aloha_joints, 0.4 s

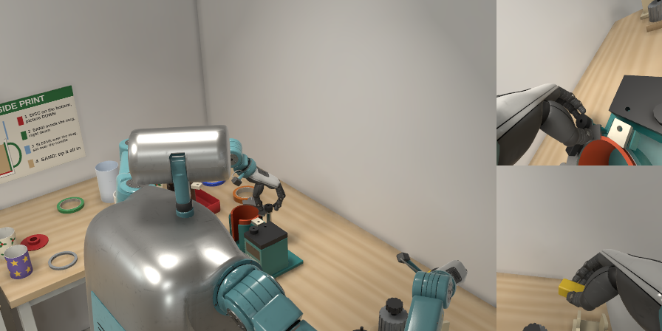R joints 25 61 -9 115 61 -52 55, 537 -301 242, 29 59 -75, 95 -25 17, 19, tips 15 29 124, 21 62 125, 4 62 125. L joints 85 68 -84 104 77 -50 12, 524 316 161, 0 1 -100, -90 45 1, 32, tips 15 -23 125, 24 -70 125, 6 -70 125. Torso joints 325. Base. Camera -453 -963 1172, 51 72 -47, 80 -60 -5
[1.481, 1.195, -1.474, 1.813, 1.346, -0.875, 0.204, 0.33, 0.015, -0.023, 0.125, 0.024, -0.070, 0.125, 0.006, -0.070, 0.125, 0.439, 1.060, -0.159, 2.010, 1.065, -0.905, 0.963, 0.20, 0.015, 0.029, 0.124, 0.021, 0.062, 0.125, 0.004, 0.062, 0.125, 0.325, 0.000, 0.000, 0.000]

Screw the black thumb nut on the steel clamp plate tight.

[1.392, 1.072, -1.374, 1.969, 0.804, -1.362, 1.274, 0.28, 0.015, -0.027, 0.125, 0.024, -0.068, 0.125, 0.006, -0.067, 0.125, 0.440, 1.061, -0.158, 2.010, 1.066, -0.906, 0.963, 0.04, 0.016, 0.045, 0.119, 0.020, 0.054, 0.123, 0.005, 0.056, 0.123, 0.325, 0.000, 0.000, 0.000]
